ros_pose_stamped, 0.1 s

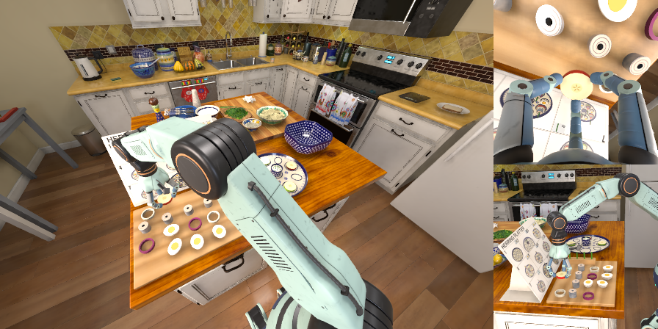R 528 283 76, 0 -1 -100, 14 99 -1, 49, tips 0 -32 146, 29 17 146, -28 16 146. Base. Camera 45 172 616, 64 -33 -70, -47 -89 0
pose: {position: {x: 0.5282, y: 0.2831, z: 0.0756}, orientation: {x: 0.070, y: 0.998, z: -0.003, w: 0.001}}
gripper: {position: 0.0494}
thumb: {thumb_x: 0.0000, thumb_y: -0.0316, thumb_z: 0.1463}
index: {index_x: 0.0293, index_y: 0.0167, index_z: 0.1465}
middle: {middle_x: -0.0284, middle_y: 0.0164, middle_z: 0.1464}
base: {forward: 0.0000, left: 0.0000, turn_left: 0.000}

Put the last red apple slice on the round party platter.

pose: {position: {x: 0.5219, y: 0.2430, z: 0.1021}, orientation: {x: 0.070, y: 0.998, z: -0.004, w: 0.000}}
gripper: {position: 0.0346}
thumb: {thumb_x: 0.0000, thumb_y: -0.0272, thumb_z: 0.1453}
index: {index_x: 0.0232, index_y: 0.0132, index_z: 0.1449}
middle: {middle_x: -0.0225, middle_y: 0.0131, middle_z: 0.1448}
base: {forward: -0.0001, left: 0.0001, turn_left: 0.000}
